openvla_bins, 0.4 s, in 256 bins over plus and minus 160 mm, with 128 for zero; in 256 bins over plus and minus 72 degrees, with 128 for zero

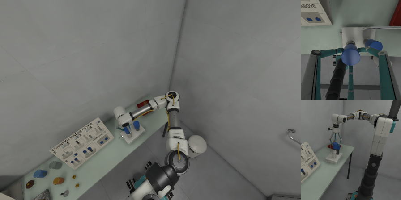R -205 265 985, 0 60 80, 98 -17 13, 52, tips 0 -33 198, 28 16 199, -29 17 199. Base. Camera 1962, 0 -60 -80

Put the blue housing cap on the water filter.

125 144 155 128 128 128 54 128 128 128 128 128 128 128 128 128 128 128 128
